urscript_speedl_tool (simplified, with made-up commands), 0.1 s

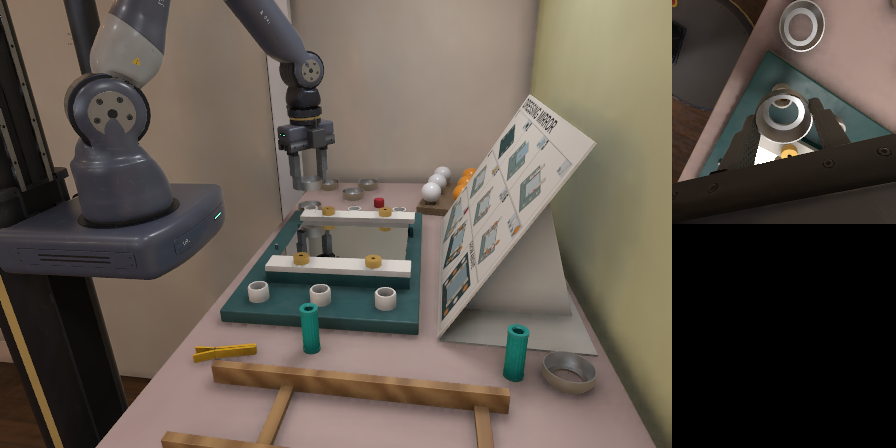R -69 273 930, 0 100 1, 78 0 63, 54. Base. Camera 375, -2 37 93, 100 5 0

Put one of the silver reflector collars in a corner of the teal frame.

speedl(in_tool([0.004, 0.001, 0.014, 0.00, 0.00, 0.00]), a=5)
rq_move(137)
set_base([0.000, 0.000, 0.00])
